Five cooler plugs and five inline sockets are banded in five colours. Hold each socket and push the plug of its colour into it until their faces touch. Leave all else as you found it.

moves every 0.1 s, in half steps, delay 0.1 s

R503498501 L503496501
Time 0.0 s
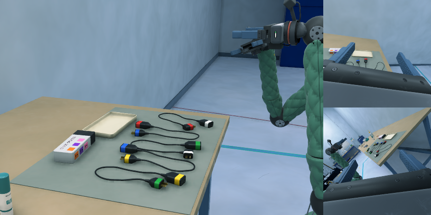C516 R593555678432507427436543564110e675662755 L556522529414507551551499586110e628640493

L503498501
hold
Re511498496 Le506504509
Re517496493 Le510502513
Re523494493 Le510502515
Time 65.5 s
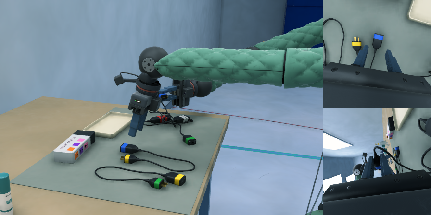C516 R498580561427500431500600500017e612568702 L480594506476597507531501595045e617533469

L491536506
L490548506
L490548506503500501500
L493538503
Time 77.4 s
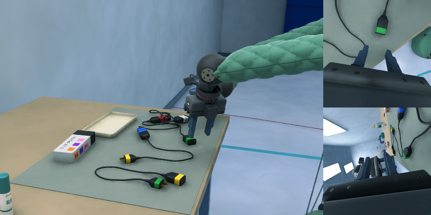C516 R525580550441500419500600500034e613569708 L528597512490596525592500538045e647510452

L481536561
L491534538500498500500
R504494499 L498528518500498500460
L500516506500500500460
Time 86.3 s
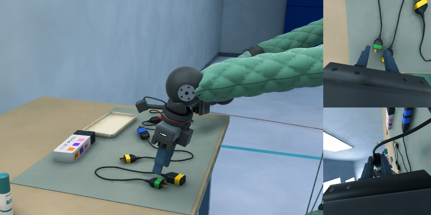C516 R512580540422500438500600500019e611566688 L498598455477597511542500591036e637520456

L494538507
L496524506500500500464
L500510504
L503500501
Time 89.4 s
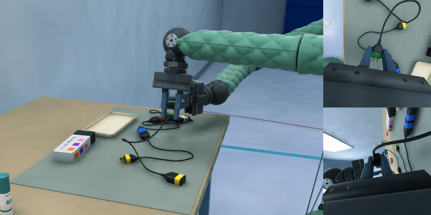C516 R507580539422500437500600500019e611566684 L505582507492597475405500530027e624526464

L512488558500466500500
L509492550500478500500
L506496543500488500500
L506496526
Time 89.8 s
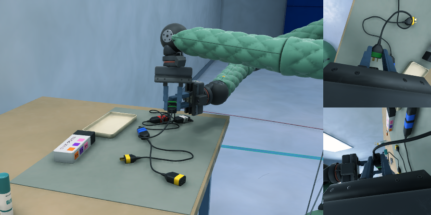C516 R507580539422500437500600500019e611565684 L507580520498597474400500505027e617531469

hold
hold
hold
hold
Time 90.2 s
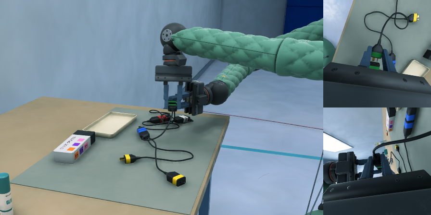C516 R507580539422500437500600500019e611565684 L508580523499597474400500502027e616531470

hold
R504494500
L503496501
hold
R503494501
hold
L503496503
L502496506504498499500
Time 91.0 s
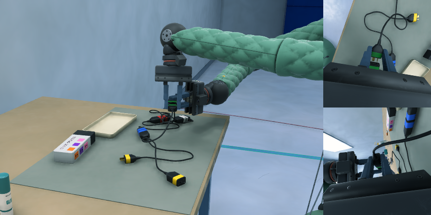C516 R507580539422500437500600500019e611565684 L508580523499597474400500502027e616532470

L504498509
L504498509504498499500
L504496509
L502496510
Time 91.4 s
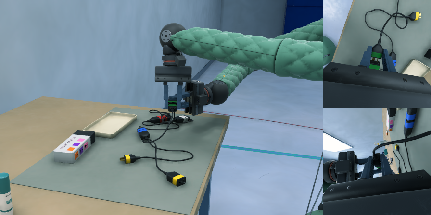C516 R507580539422500437500600500019e611565684 L508581524500597476400501501027e615532470

L503496512
L503496514
L504494516
L505494517
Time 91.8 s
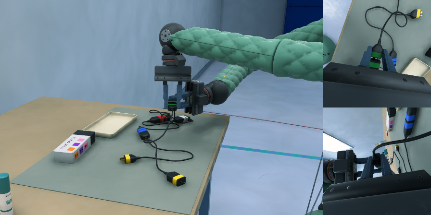C516 R507580539422500437500600500019e611565685 L508581526500597476400501501027e614533471

L504496520
L503496525
L505496528
hold
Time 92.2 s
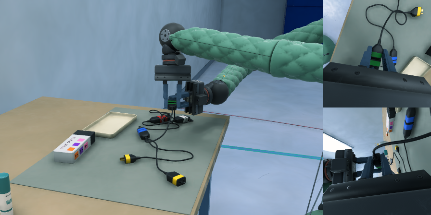C516 R507580540422501438500600500019e611565685 L508581529500597475400501500027e613533472

L505494517
hold
hold
L504496520
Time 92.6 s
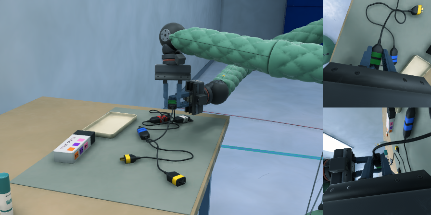C516 R507580541422501438500600500019e611565686 L508581530500597474400501501027e612534472

L503496525
hold
hold
hold
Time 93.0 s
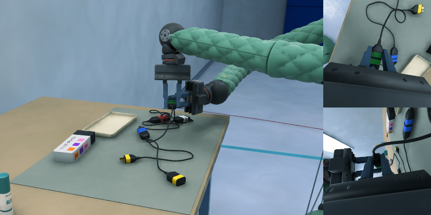C516 R506580542421501438500600500019e611565686 L508581531500597474400501501027e612534473

L505494502
L505494490
L504494488
R504494494498498501500 L503496490
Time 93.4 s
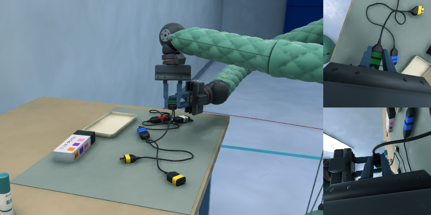C516 R507580540422501438500600501019e611565685 L508581529501597475400501500027e613533472

hold
hold
L502494499
R503494503
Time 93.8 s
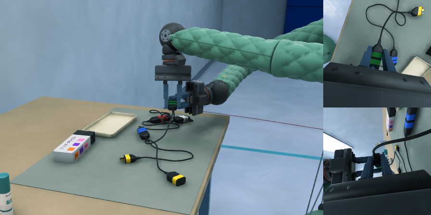C516 R507580539422500437500600500019e611565684 L508581528501597476400501501027e614533471

L502496499
L503496507
L503496514
L503496525
L504494531
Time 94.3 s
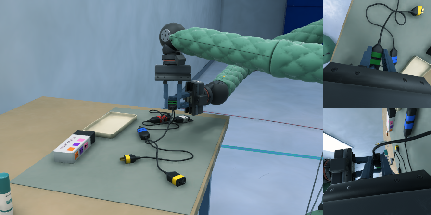C516 R507580540422500438500600500019e611566685 L508581529500597476400501501027e613533472

L504494526
hold
L505494507
L505494496
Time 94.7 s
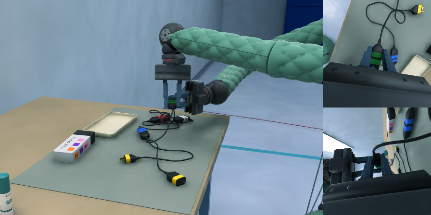C516 R506580541421500438500600500019e611566686 L508581530500597474400501501027e612534473

L504494494
R503494492 L502496495
hold
hold
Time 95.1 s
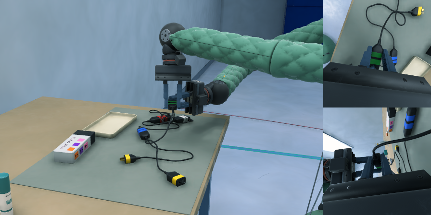C516 R507580539422501438500600500019e611565684 L508581528501597476400501501027e613533472

hold
R504494500498498501517
hold
R504494499
hold
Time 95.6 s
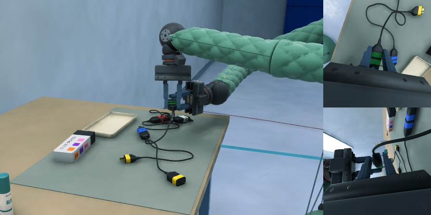C516 R507580539422500437500600500036e611566684 L508581529501597476400501501027e613533472

hold
hold
hold
R521494515
R540494531
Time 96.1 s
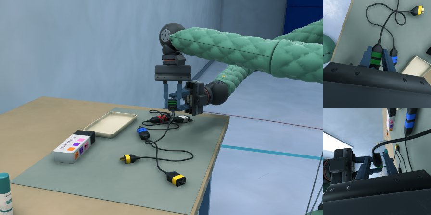C516 R507580539422500437500600500036e611566684 L508581529501597476400501501027e613533472

R551492542e499502548
R557490546 L503498501
R553488542 L497518499
R546490536 L494544496
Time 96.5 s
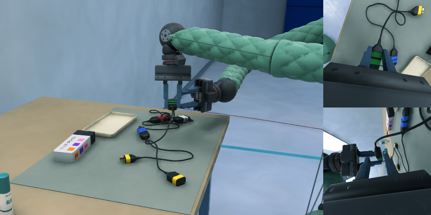C516 R516579547422500437500600500036e611566697 L508581529500597476400501501027e613534472

R540490530 L491568495e488520513
R530490522 L490580495501502502500
R518492514 L492576497
L497566499
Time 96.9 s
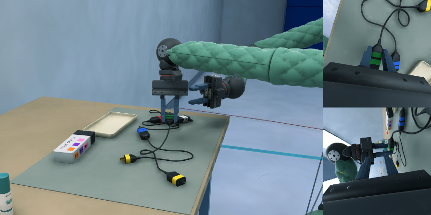C516 R525578553422500437500600500036e612566706 L506595527500597477400501501027e613536472

L499546498
L502530499500500500516
L503514501
L503502501
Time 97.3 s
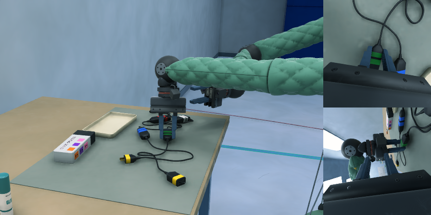C516 R525577554422500437500600500036e612566707 L505607527500597477400501502027e613540473

hold
L503496501
hold
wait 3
R501500508500512500500 L503472507
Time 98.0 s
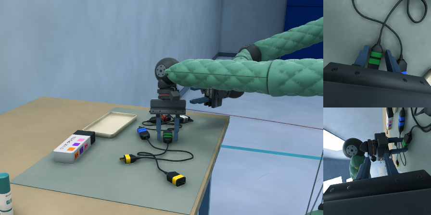C516 R525577554422500437500600500036e612566707 L505608527500597477400501502043e612540474

R497506514500524500500e504514471 L504446505
R499508513501526502500e504514466 L506432478503494503500
R500506511501522502500e505516468 L509436447510486505500
R500502506500512500500e504514477 L512450420515480505500
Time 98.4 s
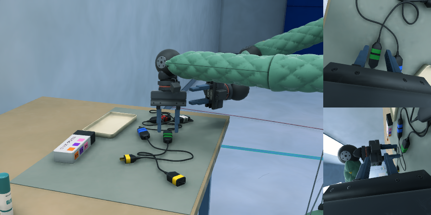C516 R524579556415500447500600500036e612568704 L505599526500597478400500500043e614537472

L513466407517476506500
L514478404517472506500
R503496503 L514484404520472507500
L512486405522470506500
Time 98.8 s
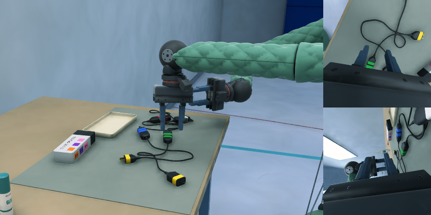C516 R524580557412500452500600500036e613569703 L507592507499599489402497483043e625528463

L513486407521470509500
R503496501 L514492409520472507500
L514492404520472507500
L512494405520472507500
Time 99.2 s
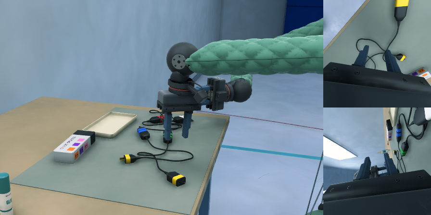C516 R524580557412500452500600500036e613569703 L510590487494600504408496461043e636519456

L511498403518474508500
L509504415516478507500
L508508422513482506500
L504510440510486503500
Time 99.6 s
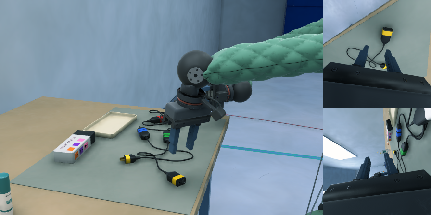C516 R524580557412500452500600500036e613569703 L512591467487598516417498444043e644512453

L503510458505492502500
L505506479503496501500
hold
hold
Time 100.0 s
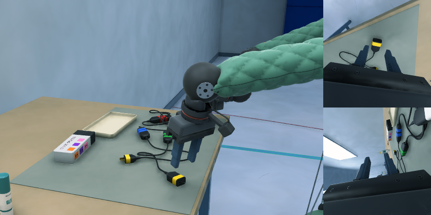C516 R524580557412500452500600500036e613569703 L512594457485597520421500438043e645511452

hold
hold
hold
L501496502
hold
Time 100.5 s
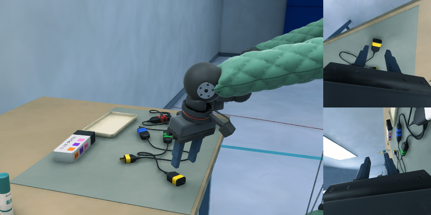C516 R524580557412500452500600500036e613569703 L512594457484597520421500438043e645511452

L501496504
R503496501
hold
hold
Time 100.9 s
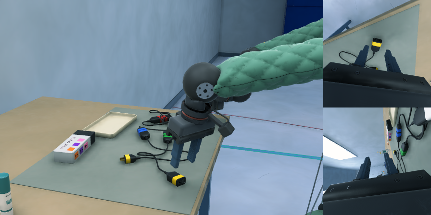C516 R524580557412500452500600500036e613569703 L512594457485597520421500438043e645511452

L500516506
L496536512501500502500
L495548515
L495546510
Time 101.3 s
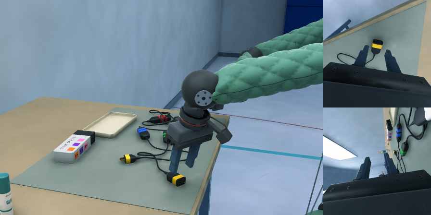C516 R524580557412500452500600500036e613569703 L511599459484597520421500438043e644513453

R503496501 L497540510
L497526510500500500460
L500510506500500500460
L501502504500500500465
